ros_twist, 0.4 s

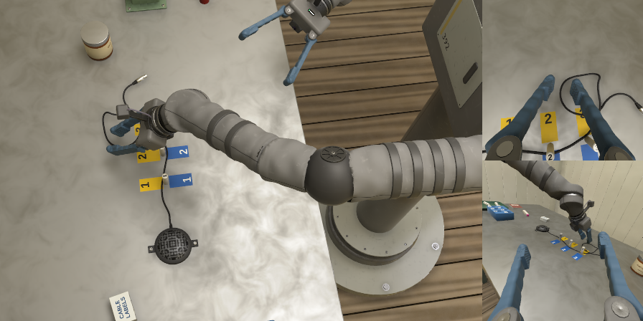R 449 -120 162, 74 67 -7, 64 -67 37, 124. L 795 -15 39, 66 -15 -74, -22 -97 0, 30. Camera 646 578 1271, -9 -38 -92, -99 13 4

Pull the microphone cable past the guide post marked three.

right_twist: {linear: {x: 0.000, y: 0.000, z: 0.000}, angular: {x: 0.00, y: 0.00, z: 0.00}}
right_gripper: {position: 0.124}
left_twist: {linear: {x: -0.002, y: -0.001, z: -0.036}, angular: {x: 0.00, y: 0.01, z: 0.05}}
left_gripper: {position: 0.020}
